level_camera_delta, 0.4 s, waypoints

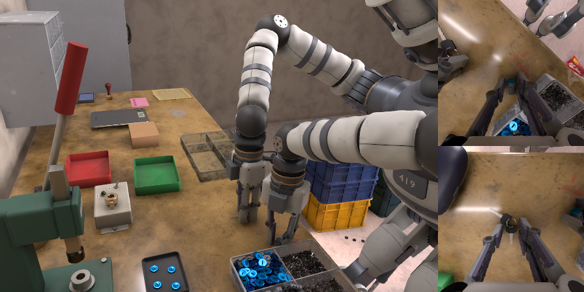R 75 483 636, 0 100 0, 32 0 -95, 31. L 142 482 537, 0 100 -1, 84 -1 -54, 23. Camera 501, 1 44 90, 100 -3 0

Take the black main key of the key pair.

R500501500500500500490 L500500500500500500477
